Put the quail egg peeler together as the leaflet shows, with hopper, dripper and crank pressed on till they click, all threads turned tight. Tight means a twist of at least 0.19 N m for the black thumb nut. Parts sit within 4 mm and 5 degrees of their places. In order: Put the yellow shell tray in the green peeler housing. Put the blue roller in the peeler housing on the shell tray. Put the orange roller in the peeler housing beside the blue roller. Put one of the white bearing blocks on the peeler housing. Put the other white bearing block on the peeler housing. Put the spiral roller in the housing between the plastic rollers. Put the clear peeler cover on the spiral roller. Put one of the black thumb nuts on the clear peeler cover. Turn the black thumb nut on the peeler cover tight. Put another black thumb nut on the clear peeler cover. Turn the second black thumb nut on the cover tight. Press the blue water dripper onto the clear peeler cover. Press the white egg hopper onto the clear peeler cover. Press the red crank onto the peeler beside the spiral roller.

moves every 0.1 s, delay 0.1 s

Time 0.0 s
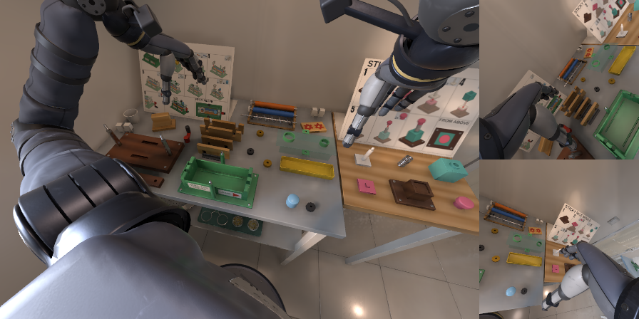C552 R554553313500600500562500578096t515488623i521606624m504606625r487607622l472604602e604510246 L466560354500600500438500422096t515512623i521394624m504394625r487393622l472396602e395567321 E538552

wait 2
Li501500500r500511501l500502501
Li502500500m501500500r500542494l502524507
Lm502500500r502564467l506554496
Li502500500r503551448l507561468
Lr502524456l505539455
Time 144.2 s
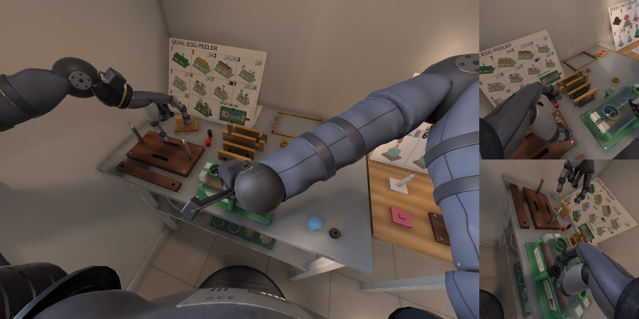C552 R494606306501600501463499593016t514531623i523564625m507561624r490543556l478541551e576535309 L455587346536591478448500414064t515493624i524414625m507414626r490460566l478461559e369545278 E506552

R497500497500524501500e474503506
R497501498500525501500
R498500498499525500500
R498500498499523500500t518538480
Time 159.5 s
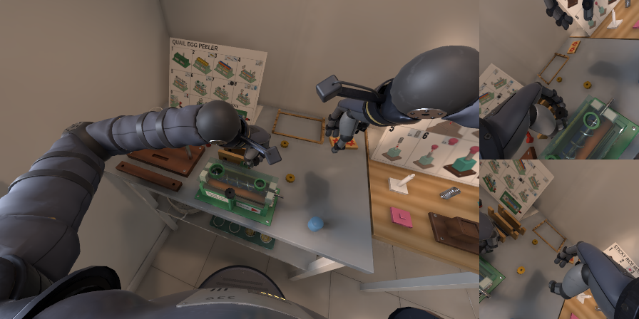C552 R555575323501600499519501598036t515521624i524573625m507572625r490540566l479539559e626531270 L509598328500600500437500422019t515471624i524438625m506437625r490457556l478458551e418572318 E506552

L486499510500497501500
L494499504500498501500
L499500501
hold
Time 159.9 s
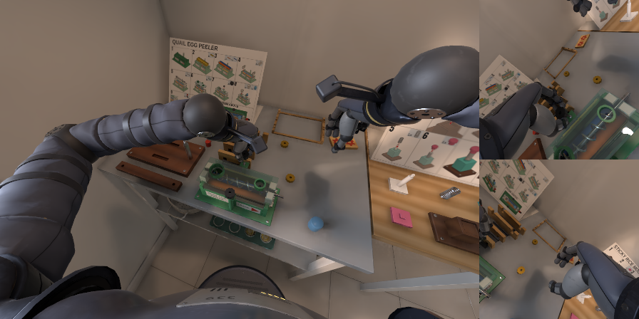C552 R555575323501600499519501598036t515521624i524573625m507572625r490540566l479539559e626531270 L504598332500600500441500419019t515471624i524438625m506437625r490457556l478458551e411572316 E506552

L500500500
hold
L500501500
L500506500
L500512500
L500515501
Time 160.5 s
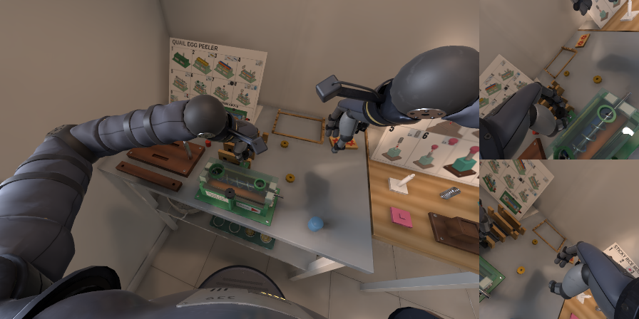C552 R555575323501600499519501598036t515521624i524573625m507572625r490540566l479539559e626531270 L504599332500600500441500419019t515471624i524438625m506437625r490457556l478458551e411572316 E506552

L500515500
L500512500
L500509500
hold
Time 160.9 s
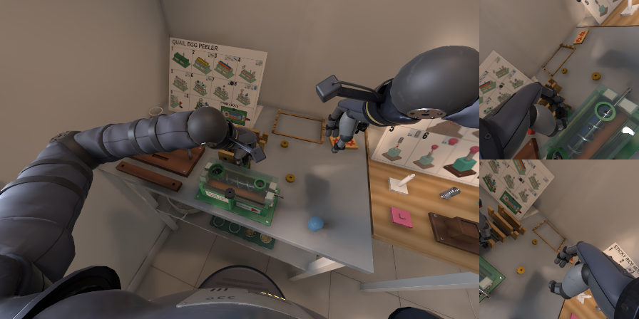C552 R555575323501600499519501598036t515521624i524573625m507572625r490540566l479539559e626531270 L504605332500600500441500419019t515471624i524438625m506437625r490457556l478458551e410575314 E506552

L500502500
hold
hold
L500502500500521500500
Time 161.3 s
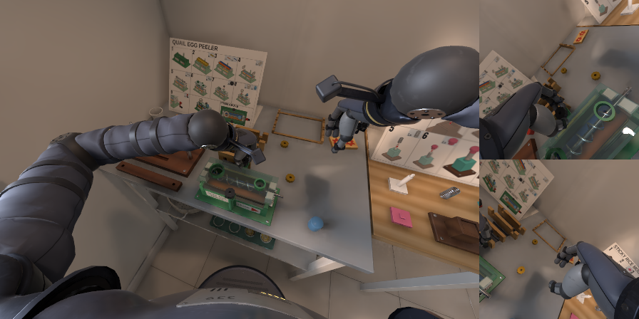C552 R555575323501600499519501598036t515521624i524573625m507572625r490540566l479539559e626531270 L504606332500600500441500419019t515472624i524438625m506437625r490457556l478458551e410576314 E506552

L500502500500542500500
L499502500500549500500i498507497m501506498
L499502500500548500500
L500502500499548500500
